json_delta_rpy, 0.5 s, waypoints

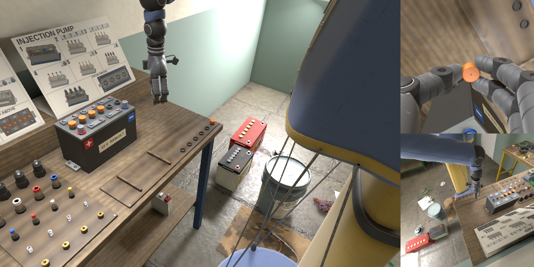R 669 -116 997, -4 3 -100, -72 69 5, 11, tips 0 -16 176, 15 18 177, -15 17 177. Base. Camera 167 704 1565, 28 -74 -61, -91 -41 9

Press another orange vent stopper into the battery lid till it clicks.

{"arm": {"position": {"x": 102.6, "y": 77.5, "z": 34.0}, "rotation": {"roll": -0.3, "pitch": -0.2, "yaw": -33.7}, "grip": 0.00, "thumb": {"thumb_x": 0.0, "thumb_y": 20.9, "thumb_z": -9.5}, "index": {"index_x": 0.0, "index_y": -17.4, "index_z": -6.7}, "middle": {"middle_x": 0.0, "middle_y": -16.6, "middle_z": -6.5}}}
